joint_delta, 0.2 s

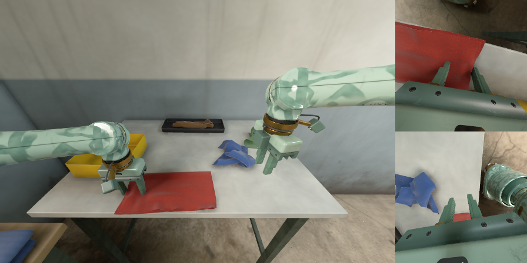R joints 146 39 -122 109 145 -92 -14, 497 -189 963, 1 0 -100, -98 -18 -1, 30. L joints 117 49 -105 114 124 -95 93, 491 210 853, 0 -4 -100, -1 100 -4, 51. Torso joints 188. Base. Head 0 32. Camera 225 1 1243, 85 0 -52, 0 -100 0

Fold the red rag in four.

R500500500499501499499500 L495495502499496508500495 B500500500 E499500
